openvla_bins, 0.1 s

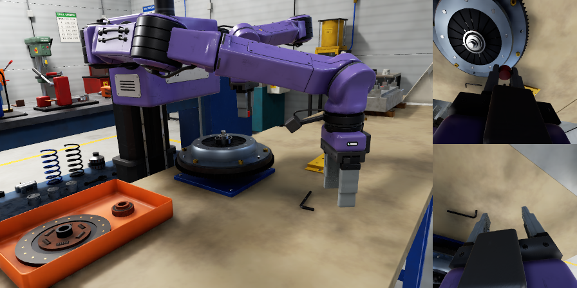R 235 90 608, 4 96 27, -2 27 -96, 72. L 89 -97 961, 5 96 28, 52 -27 81, 27. Base. Camera 361, -5 -96 -28

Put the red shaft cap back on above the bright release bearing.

128 128 128 128 128 128 195 114 135 120 128 128 128 2 128 128 128
